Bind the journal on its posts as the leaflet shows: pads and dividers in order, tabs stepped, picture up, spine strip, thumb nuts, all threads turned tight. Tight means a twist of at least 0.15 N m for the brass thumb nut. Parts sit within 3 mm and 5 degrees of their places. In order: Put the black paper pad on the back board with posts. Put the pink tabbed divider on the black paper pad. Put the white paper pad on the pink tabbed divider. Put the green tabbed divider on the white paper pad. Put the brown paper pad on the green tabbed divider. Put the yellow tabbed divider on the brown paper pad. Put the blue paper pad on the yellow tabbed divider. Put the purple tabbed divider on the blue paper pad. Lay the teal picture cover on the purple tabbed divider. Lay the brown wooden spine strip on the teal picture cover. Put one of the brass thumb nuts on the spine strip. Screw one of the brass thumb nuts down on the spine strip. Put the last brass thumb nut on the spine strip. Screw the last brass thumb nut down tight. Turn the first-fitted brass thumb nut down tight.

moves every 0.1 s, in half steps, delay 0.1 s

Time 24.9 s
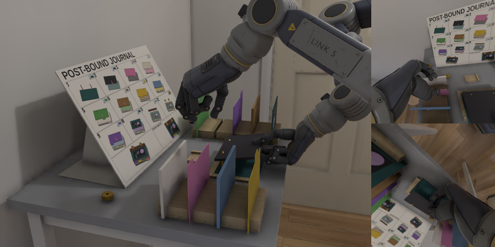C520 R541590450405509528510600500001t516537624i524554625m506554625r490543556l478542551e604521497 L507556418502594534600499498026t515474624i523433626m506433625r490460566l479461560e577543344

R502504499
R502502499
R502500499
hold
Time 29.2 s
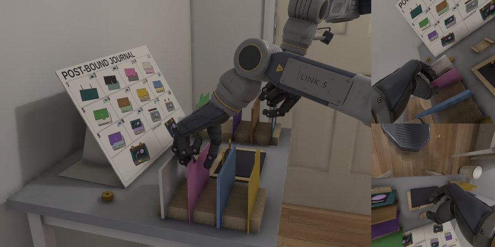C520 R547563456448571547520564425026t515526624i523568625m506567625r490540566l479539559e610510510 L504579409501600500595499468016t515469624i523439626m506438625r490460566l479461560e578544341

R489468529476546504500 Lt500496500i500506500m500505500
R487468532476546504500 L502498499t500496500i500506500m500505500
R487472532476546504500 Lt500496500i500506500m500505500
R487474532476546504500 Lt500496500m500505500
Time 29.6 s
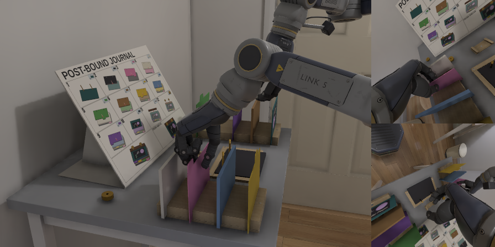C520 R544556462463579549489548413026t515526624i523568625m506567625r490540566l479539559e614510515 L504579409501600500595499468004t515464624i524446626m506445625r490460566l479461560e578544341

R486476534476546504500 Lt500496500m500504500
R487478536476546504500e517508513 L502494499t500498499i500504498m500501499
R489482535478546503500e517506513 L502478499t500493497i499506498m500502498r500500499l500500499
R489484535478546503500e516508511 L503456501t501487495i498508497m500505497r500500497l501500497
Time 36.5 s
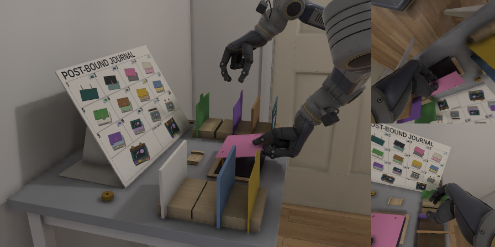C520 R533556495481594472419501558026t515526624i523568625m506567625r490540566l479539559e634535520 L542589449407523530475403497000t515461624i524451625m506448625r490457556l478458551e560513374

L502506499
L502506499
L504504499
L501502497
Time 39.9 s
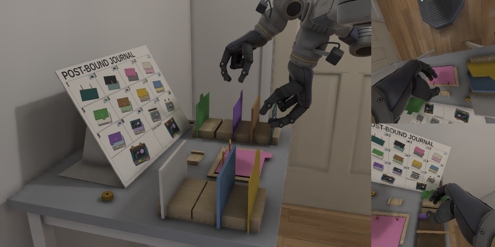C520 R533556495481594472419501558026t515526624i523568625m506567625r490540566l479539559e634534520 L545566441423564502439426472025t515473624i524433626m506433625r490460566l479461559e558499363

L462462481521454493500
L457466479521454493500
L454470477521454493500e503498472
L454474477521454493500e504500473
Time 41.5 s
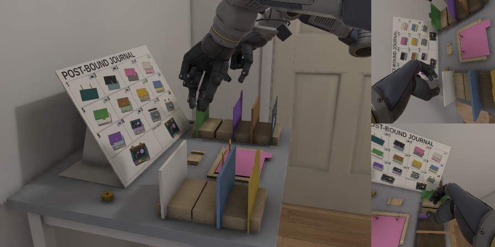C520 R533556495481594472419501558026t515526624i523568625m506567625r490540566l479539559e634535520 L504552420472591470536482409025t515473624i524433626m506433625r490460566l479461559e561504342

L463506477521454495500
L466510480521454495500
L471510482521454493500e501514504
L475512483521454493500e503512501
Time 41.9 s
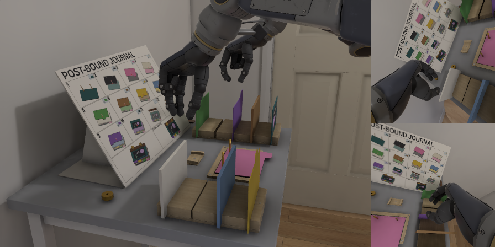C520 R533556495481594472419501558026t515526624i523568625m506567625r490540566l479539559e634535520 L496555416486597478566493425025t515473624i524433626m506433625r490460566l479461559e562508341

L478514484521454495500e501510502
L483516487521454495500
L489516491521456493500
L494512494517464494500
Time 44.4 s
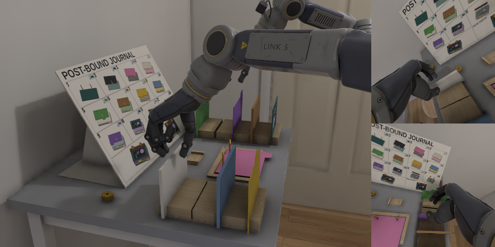C520 R532556495481594472419501558026t515526624i523568625m506567625r490540566l479539559e634534520 L491575413500600500595500468025t515473624i524433626m506433625r490460566l479461559e565521342

L504516499t500495500i500505500m500504500
L502506499t500494500i500506500
Li500506500m500504500
Lt500495500i500506500m500504500
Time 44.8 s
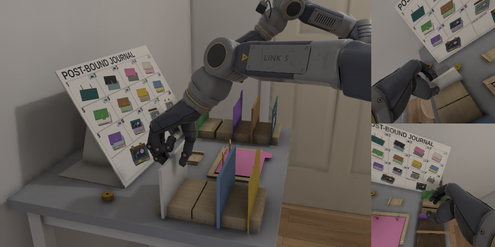C520 R533556495481594472419501558026t515526624i523568625m506567625r490540566l479539559e634534520 L491579413500600500595500468018t515469624i524437626m506436625r490460566l479461559e565523342

Lt500496500i500506500m500504500
Lt500496500i500506500m500505500
Lt500495500i500507500m500505500
Lt500495500m500505500
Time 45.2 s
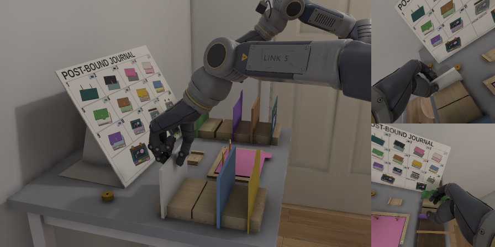C520 R533556495481594472419501558026t515526624i523568625m506567625r490540566l479539559e634534520 L491579413500600500595500468007t515464624i524444626m506441625r490460566l479461559e565523342

Lt500500499i499502499m500505500
L502500499m500505500
Lt501494498i499506498m500500499
Lt501487497i499508498m500501498r500500499l500500499
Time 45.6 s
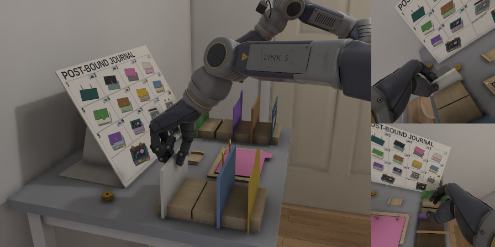C520 R533556495481594472419501558026t515526624i523568625m506567625r490540566l479539559e634534520 L491579413500600500595500468004t515465625i524446626m507446626r490460566l479461559e565523342

Lt502482495i498509497m499504497r500500497l500500497
Lt502482494i497511496m499506497l501500497
Lt501483494r500500497
Lr500500497l501499498
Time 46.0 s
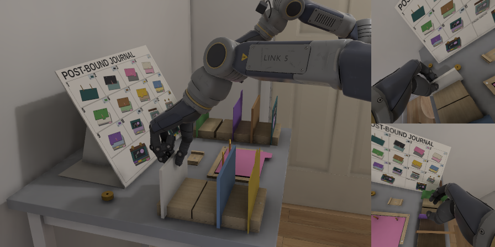C520 R533556495481594472419501558026t515526624i523568625m506567625r490540566l479539559e634534520 L491579413500600500595500469001t515462625i525447627m506446625r490460563l479461557e565523342

Ll500500498
Lr500500497l500500498
Ll500500498
Lr500499497l500499498
hold
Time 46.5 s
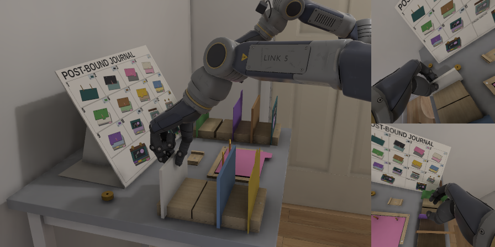C520 R533556495481594472419501558026t515526624i523568625m506567625r490540566l479539559e634534520 L491579413500600500595500469001t515462625i525447627m506446625r490460559l479460554e565523342

hold
L502496499m500505498r500499499l500499499
L502478499
L502456499
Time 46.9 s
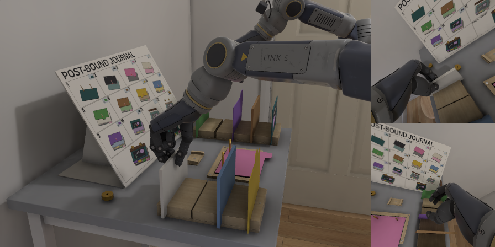C520 R532556495481594472419501558026t515526624i523568625m506567625r490540566l479539559e634534520 L491578413500600500595500469001t515462625i525447627m506446625r490459557l478459552e565523342

L504430499r499499499l500499499e490464495
L504410501e488454496
L502394499e487450500
L502388499500502500500m499507496r500499499e487446504
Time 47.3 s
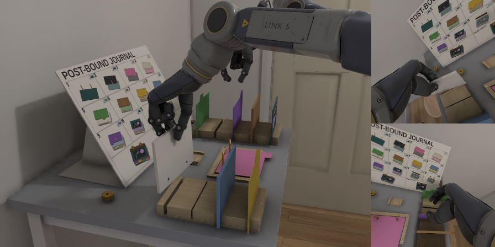C520 R533556495481594472419501558026t515526624i523568625m506567625r490540566l479539559e634534520 L491562413500600500595500468001t514462625i525448626m507445625r490458556l478458551e564516340

L503404501492510503500e488446508
L506428504485520505500
L511454507477528506500
L514474510471536508500
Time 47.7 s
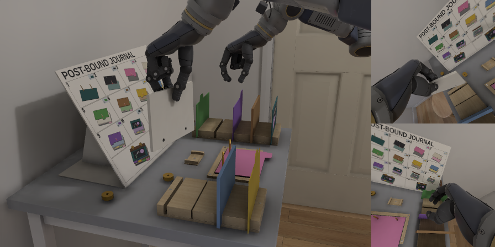C520 R533556495481594472419501558026t515526624i523568625m506567625r490540566l479539559e634534520 L492543413497600492591500459001t514462624i525448626m506445625r490457556l478458551e562505341

L519484513468540511500
L524486515468540511500
L529488516468540511500e496476512
L532488519470540510500t504483495e496474514
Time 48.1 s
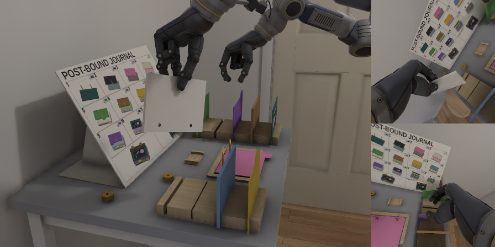C520 R532556495481594472419501558026t515526624i523568625m506567625r490540566l479539559e634534520 L495539415484594471575493434001t514462624i525448626m506445625r490457556l478458551e560500344

L535490522470538510500
L539494523470538510500
L543498521468540511500
L544500523468540511500
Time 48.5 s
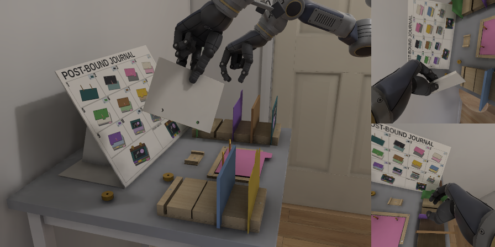C520 R533556495481594472419501558026t515526624i523568625m506567625r490540566l479539559e634534520 L502538420465583457553480418001t514462625i525448626m506445625r490457556l478458551e560495346

L544502525470538510500e498482518
L546504524470538510500e498478520
L548506524468540511500
L551508525467540509500
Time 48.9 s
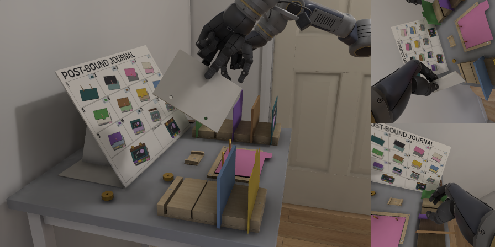C520 R533556495481594472419501558026t515526624i523568625m506567625r490540566l479539559e634535520 L511538425444568453529463412001t514462625i525448626m506445625r490457556l478458551e560490350

L551512525469538508500
L551516525470538510500
L550518523470538510500
L550520523470540510500e499488534
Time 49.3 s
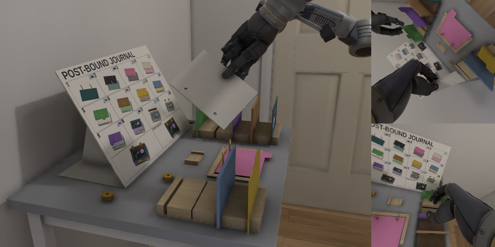C520 R533556495481594472419501558026t515526624i523568625m506567625r490540566l479539559e634535520 L521541431426552458507443418001t514462625i525448626m506445625r490457556l478458551e559488355

L550524523468540511500e500488536
L549526521468538511500e500492536
L547530520470538510500
L545532521470540510500
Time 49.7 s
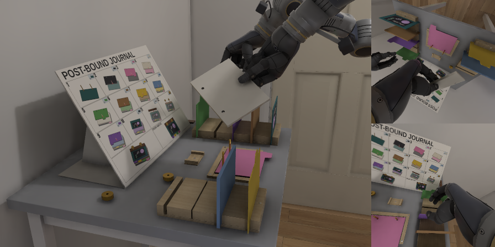C520 R533556495481594472419501558026t515526624i523568625m506567625r490540566l479539559e634535520 L531546437411536472490425435001t514462625i525448626m506445625r490457556l478458551e559486363

L544538519469540508500
L541540516469538508500
L537544515470538510500
L534546514470540510500e505506540
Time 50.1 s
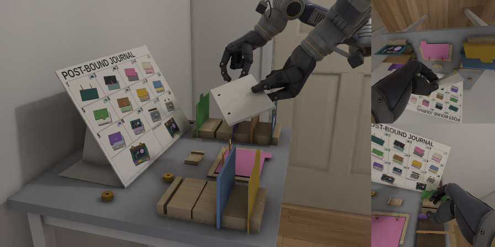C520 R533556495481594472419501558026t515526624i523568625m506567625r490540566l479539559e634534520 L540554442403525493480411460001t514462625i525448626m506445625r490457556l478458551e559487371

L531550511468540511500e504506537
L528552507468540511500e506512538
L523558505470538510500e505516532
L518562502472536510500e506524532
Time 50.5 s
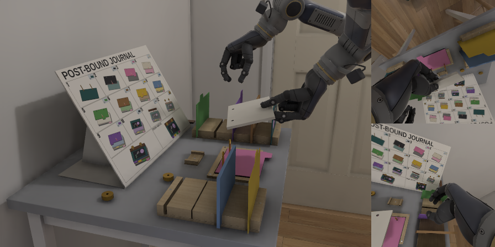C520 R533556495481594472419501558026t515526624i523568625m506567625r490540566l479539559e634534520 L546566446403518518480403490001t514462625i525448626m506445625r490457556l478458551e560488380

L514562504481526506500e505532526
L511560502490512501500e503536520
L508550499496504499500e503536516
L506538498e500538500
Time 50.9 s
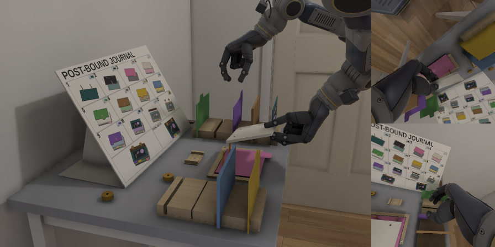C520 R532556495481594472419501558026t515526624i523568625m506567625r490540566l479539559e634534520 L549579448407517531484401505001t514462625i525448626m506445625r490457556l478458551e561495386

L501518497e497526492
Lt504482493m500507497
L501498497
hold
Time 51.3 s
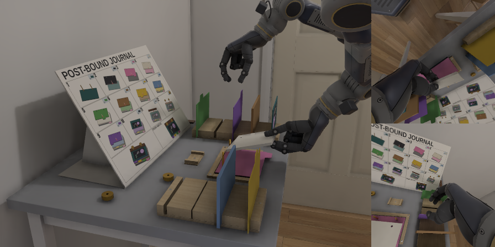C520 R532556495481594472419501558026t515526624i523568625m506567625r490540566l479539559e634535520 L549583447407518531483402506001t514462625i525448626m506445625r490457556l478458551e561500386

L502500499503500501500
L497502499508500504500
L491506499512500504500
L488508502516498503500
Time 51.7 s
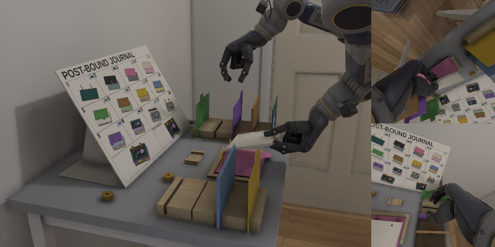C520 R533556495481594472419501558026t515526624i523568625m506567625r490540566l479539559e634535520 L548583448406515532485401502001t514462625i525448626m507445625r490457556l478458551e561501386

L488508502518498504500e496532476
L486508503516500503500e494532470
L482506504511500502500e497524478
L484502503e500518487
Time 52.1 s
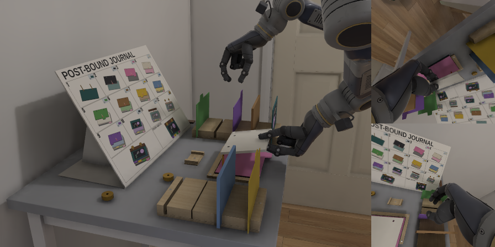C520 R533556495481594472419501558026t515526624i523568625m506567625r490540566l479539559e634535520 L545585449406509532487401490001t514462625i525448626m507445625r490457556l478458551e560507381

L491502503e501508496
L496504499
L499504498
L501508497
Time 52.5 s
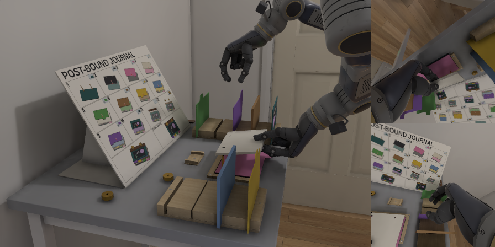C520 R533556495481594472419501558026t515526624i523568625m506567625r490540566l479539559e634535520 L543586449406508532487401489001t514462625i525448626m507445625r490457556l478458551e560509380

L501510497
L501510497
L501508497t505482494
L502508499
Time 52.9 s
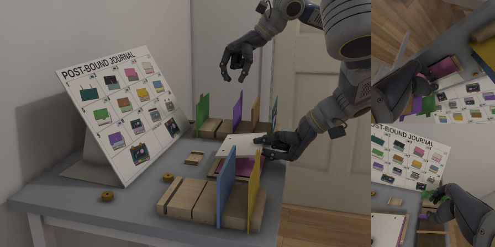C520 R533556495481594472419501558026t515526624i523568625m506567625r490540566l479539559e634535520 L542589449406508532488401489001t514462625i525448626m507445625r490457556l478458551e561510380

L503506501
L502506499
L501504497
L501502497
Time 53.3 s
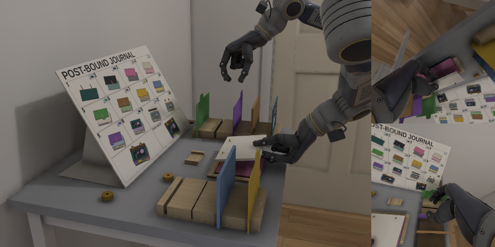C520 R533556495481594472419501558026t515526624i523568625m506567625r490540566l479539559e634535520 L542590450406508532488401489001t515462625i525448626m507445625r490457556l478458551e561512380

hold
hold
hold
R483504512508494497500 L502498499496500493500t502491497i498505498m499504498
R462512530516486492500 L502498499489502487500t499500500i500501500m500501500
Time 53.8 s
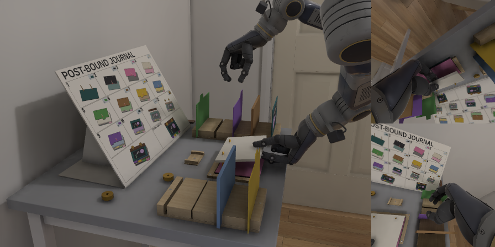C520 R532556495482594472418501558026t515526624i523568625m506567625r490540566l479539559e634535520 L542591449406509532487401489001t515462625i525448626m507445625r490457556l478458551e561512380

R439520546523476488500 L501498497484502484500t500502500i500499500m500498500
R428524556529472486500 L501498497483502480500t500502500i500497500m500497500
R433520552528474488500 L502496499483502480500t501503500i500494501m500496500
R448516539525480492500 L501496497483502480500t501505499i500491499m500493500r500501502l500501501
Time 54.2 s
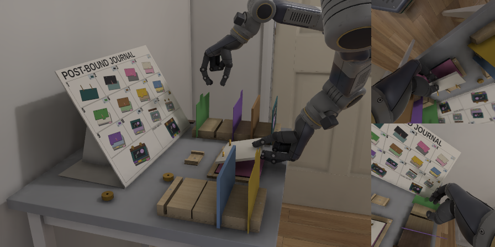C520 R519561507495599488409500542026t515526624i523568625m506567625r490540566l479539559e624527518 L543591450409526532474404501006t514466625i524447626m507442625r490457556l478458551e560507380

R463510529519486494500 L504496499482502479500t501504499i501487498m500497500r500503503l501503503
R475506521513488496500 L502498499484502478500t500501499i500489497r500502506l501502506
R487502511 L502502499488502477500i499493498r500501504l500500504e500490500
L502506499491500473500t500499500i499501500l500500503
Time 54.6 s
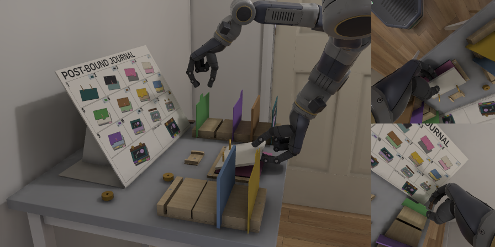C520 R511564514501600500405501532026t515526624i523568625m506567625r490540566l479539559e615521512 L543592449415544529458410514018t515469624i524434624m507438625r490460561l478460555e560503381

L508508497492500475500i500505501r500500502
L513506494494500481500l500500502
L518500492496500489500r500500502
L524494490498500494500m499501500r500500502l501500502
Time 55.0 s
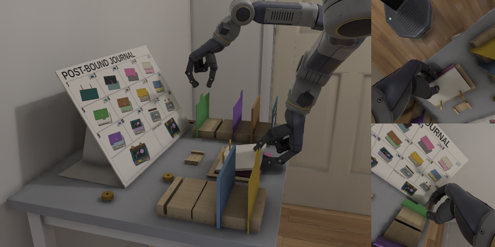C520 R511564514501600500405501532026t515526624i523568625m506567625r490540566l479539559e614520512 L545594449423559526444419519015t515468624i524438625m507438625r490460563l478460558e560503380

R503498497 L526488489r500500502
L522486490r500500502e497486499
Re496500501 L513492494m500499500l500501501
hold
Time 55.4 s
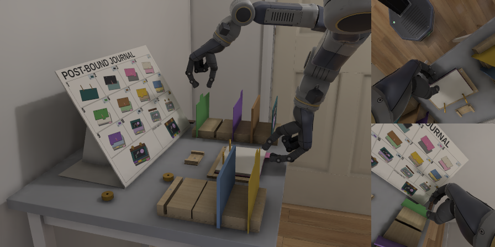C520 R511564513500600500405500532026t515526624i523568625m506567625r490540566l479539559e614521512 L550592447424560526443420519015t515468624i524438625m506439625r490460566l479460559e560501379

hold
hold
R503512497 L501472497t500504500i500495500m500496500
R503528497 L499444496501498497500t500505500i500494500m500495500
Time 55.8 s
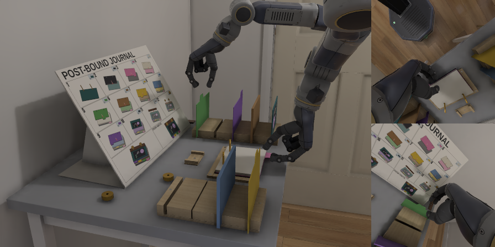C520 R511564514500600500405500532026t515526624i523568625m506567625r490540566l479539559e614520512 L550591447424560526443420519016t515469624i524438625m506438625r490460566l478461560e560500379

R504542499 L494432496507484496500
R504548499 L492430494515468493500
R503544497 L489434493520460489500e497474467
R503532497 L487442492521456489500e499480471
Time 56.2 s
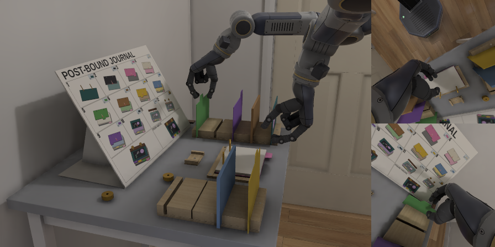C520 R511574514501600500405501532026t515526624i523568625m506567625r490540566l479539559e615524511 L548576446424562518438422504025t515473624i524432625m506433625r490460566l478461560e559494374

R503522497 L485448492521454489500e499484466
R504516499t500505500i500496500m500496500 L482452491521454489500
R504508499i500495500m500495500 L479456488521454489500
Rt500505500i500495500m500495500 L477458487521454489500
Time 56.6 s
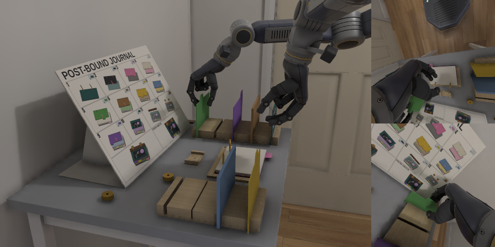C520 R511579514500600500405501532022t515529624i523566625m506565625r490540566l479539559e615527510 L545565444426568502435430469025t515473624i524432625m506433625r490460566l478461560e559490366

Rt500505500i500495500m500495500 L476462485521454489500e502492468
Rt500504500i500495500m500495500 L475464483521454487500
Rt500504500i500495500m500495500 L473468484521454489500
Rt500505500i500495500m500494500 L473470484521454489500
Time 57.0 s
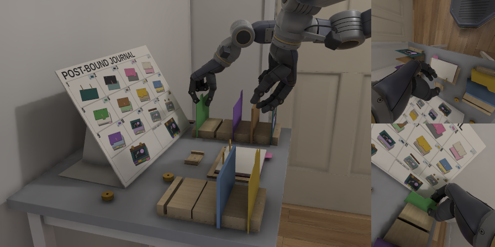C520 R511579514500600500405500532009t515534624i523559626m506559626r490540566l479539559e615527510 L539558440435575489446444437025t515473624i524432625m506433625r490460566l478461560e559488358

Ri500494500m500494500 L471472482521454489500e504500469
Rt500505500i500494500m500494500 L470476481521454489500e505498471
Rt500505500i500495500m500499500 L470478481521454489500e505502471
R503494497t500503499i500498499m500497498 L468480481521454489500e505506471
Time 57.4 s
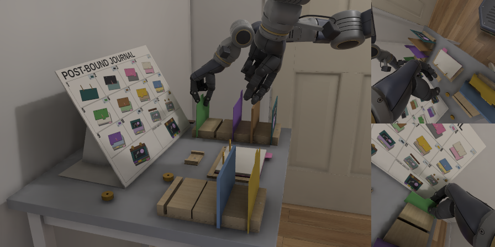C520 R511579514500600500405500532000t515539625i524553626m506553627r490540566l479539559e615527510 L533552436448583481469461413025t515473624i524432625m506433625r490460566l478461560e560488350

R503478497t501508497i499496498m500495497r500500498l500500499 L468484479521454489500e506506473
R502456499t502513494i498493496m499492495r500500497l500500497 L470486479521456489500e506504475
R504428499t502514494m499492496r500500497l501500497 L470486479521456489500
R506408498t502516494i498492496m499492497r500500497e491458511 L471488478521454489500
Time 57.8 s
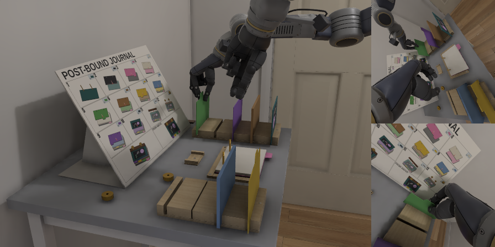C520 R511573514500600500405501532000t515540624i524552626m506552625r490540563l479539557e615525511 L526549432464591480499478403025t515473624i524432625m506433625r490460566l478461560e561489343

R504394499t501515495r500500497l501501498e489446510 L471492478521454489500
R501388497502498499500r500500497l500500498e485442505 L470494479521454489500
R501404496508490497500r500500497l500500498 L470498479520454489500
R502428493515480495500r500501497l500500498 L472500480521454489500
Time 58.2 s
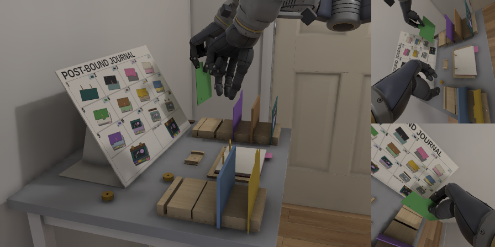C520 R511550513500600502405500530000t515540624i524552626m506552626r490540560l479540555e614515514 L519548427479597485533492406025t515473624i524432625m506433625r490460566l478461560e563490337

R505456490523472492500 L474500479521454489500
R508474485528464490500r500501498l500501498 L477502480521454489500e504506488
R511482477532460489500 L477504482521454489500e504506488
R516486471532460489500 L480506484521454489500e503510490
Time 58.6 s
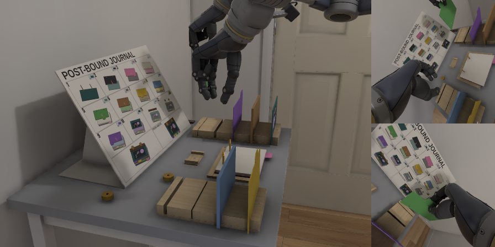C520 R512541511504598521400503507000t515540624i524552626m506552626r490541557l479540552e612508513 L514549424492600496563502423025t515473624i524432625m506433625r490460566l478461560e565492333

R519490468530460490500r499501499l500501499 L482508483521454489500e503512490
R520490466530462490500 L484508484521454489500e503508495
R523492461532462489500 L487510486521454489500
R526494458532460487500r500502499e497486499 L487512487521454487500
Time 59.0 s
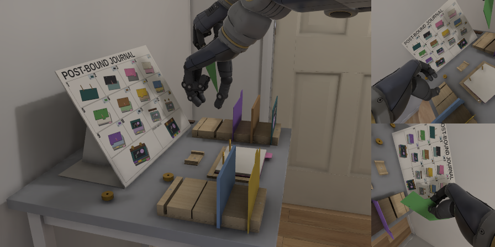C520 R516539505502589545403512479000t515540624i524552626m506552626r490542556l478541551e612506514 L509551421500599512587505450025t515473624i524432625m506433625r490460566l478461560e566493330

R527496455530460488500 L490512491521454487500
R530500452530462490500 L495514491520456489500
R532504451530462490500 L498512494518462492500
R532504451530460490500 L501510497515470493500
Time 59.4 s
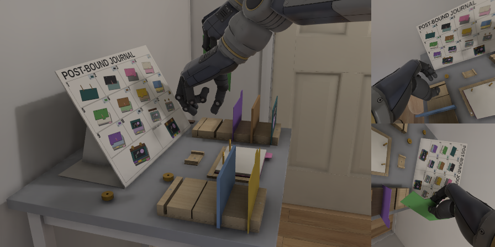C520 R521538495492576564415528456000t515541624i524552626m506552626r490543555l478541551e612504514 L507554419503596527598502483025t515473624i524432625m506433625r490460566l478461560e566497329

R533506449530460490500 L501508497509478495500
R535510446532462489500 L502508499505486496500
R535512446532462487500e490484491
R536516445530462488500
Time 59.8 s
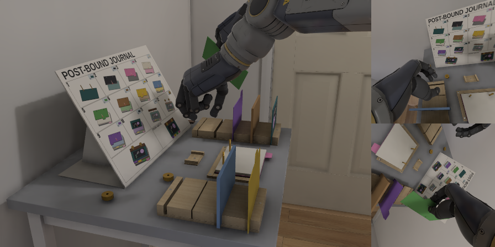C520 R527539484476560576434547442000t515541624i524552626m506552626r490543555l478541551e612502514 L507556419502594534600499498025t515473624i524432625m506433625r490460566l478461560e566500329

R537518447530460490500 L502498499500500500500
R537520447530460490500
R536524450530462490500
R534528451532462489500
